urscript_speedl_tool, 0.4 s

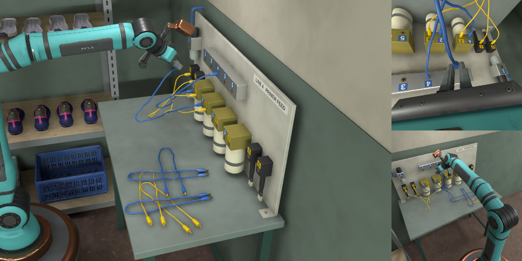R -55 655 1506, 50 72 48, -68 -1 73, 11. Camera 983, 1 53 85, 100 -2 0

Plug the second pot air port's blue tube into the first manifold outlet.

speedl(in_tool([-0.103, -0.039, 0.133, 0.52, -0.01, 0.53]), a=5)
rq_move(254)
